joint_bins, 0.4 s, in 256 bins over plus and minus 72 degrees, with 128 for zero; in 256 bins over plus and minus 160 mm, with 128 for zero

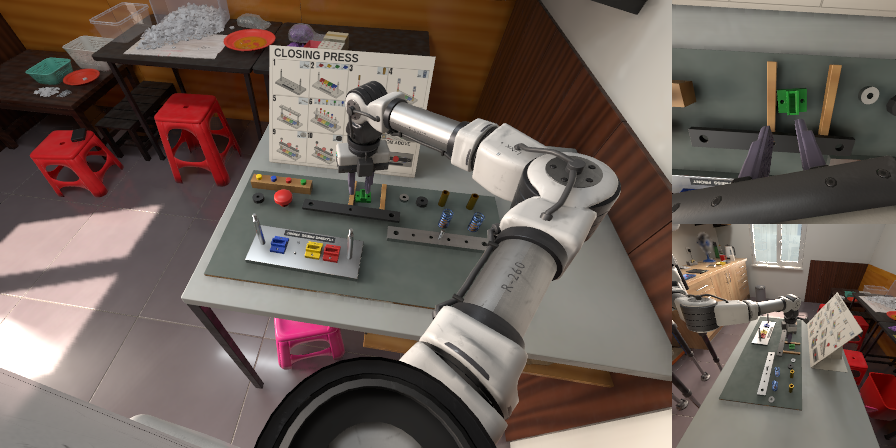R joints 31 96 -98 90 -84 82 34, 786 126 867, 0 0 -100, 40 -92 -1, 28. Torso joints 629. Base. Camera 243 22 1414, 60 18 -78, 29 -96 0

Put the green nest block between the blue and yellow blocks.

125 128 127 118 129 129 136 65 128 128 128 128
